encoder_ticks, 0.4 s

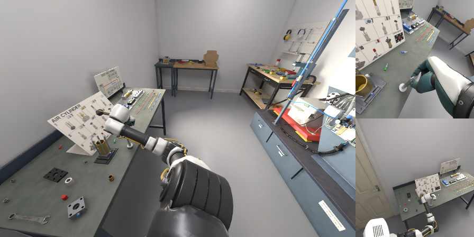R joints 20 45 97 14 -93 73, 483 -547 1022, 20 7 -98, 32 -95 0, 0, tips 15 36 124, 17 57 125, 6 44 67, -10 40 59, -21 40 54. Torso joints 391. Base. Head -74 35. Camera 22 -91 1510, 21 -79 -58, -96 -27 1
2280,2560,3157,2203,987,2877,0,15,36,124,17,57,125,6,44,67,-10,40,59,-21,40,54,391,0,0,2048,1200,2444

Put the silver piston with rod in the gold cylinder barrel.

2301,2566,3166,2209,961,2869,0,17,49,120,18,44,120,6,44,64,-9,41,57,-21,41,52,391,0,0,2048,1201,2445
